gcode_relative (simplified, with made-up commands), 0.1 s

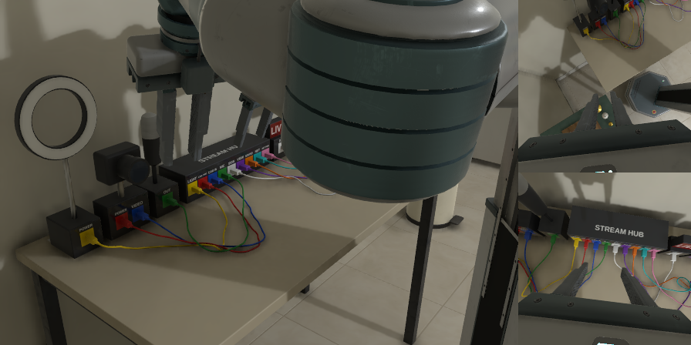R 431 -462 940, 27 -22 -94, -63 -77 0, 80. L 507 193 1161, 16 -30 -94, -89 -46 0, 28. Base. Camera 397 848 1425, 1 -91 -41, -100 -1 0

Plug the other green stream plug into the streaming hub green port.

M2
